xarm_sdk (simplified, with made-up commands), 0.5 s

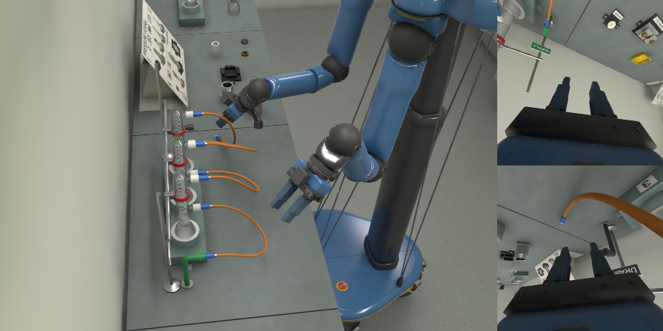R 525 -130 961, 47 -37 -80, 62 78 0, 38. L 442 515 1206, 65 27 -71, -38 93 0, 38. Base. Camera 643 1377 2213, -10 -71 -70, -99 12 1
right.set_servo_cartesian([525.1, -130.4, 960.8, 179.9, 36.8, 141.3])
right.set_gripper_position(346)
left.set_servo_cartesian([442.2, 515.2, 1206.3, 179.8, 44.8, -158.1])
left.set_gripper_position(346)
base.move(0.0, 0.0, 0.0)

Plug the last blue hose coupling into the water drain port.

right.set_servo_cartesian([529.0, -173.6, 875.2, 180.1, 36.8, 127.0])
left.set_servo_cartesian([442.6, 515.1, 1206.1, 179.8, 44.8, -158.1])
